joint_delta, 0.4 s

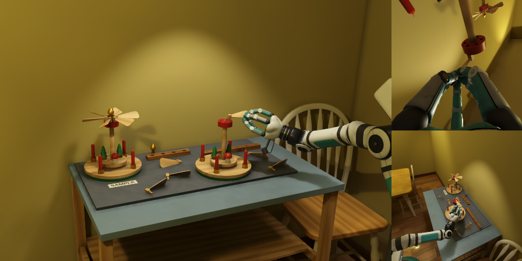R joints -13 26 89 -52 -58 34, 754 331 228, 53 81 25, -34 -7 94, 3, tips 0 -3 146, 11 -3 146, 6 10 146, -7 11 146, -11 -2 148. Torso joints 310. Base. Camera -910 898 772, 92 -20 -33, -20 -98 2

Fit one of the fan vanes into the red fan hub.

R538637286350377678497t500511494i485504491m496487493r505489493l518505489 B500500500
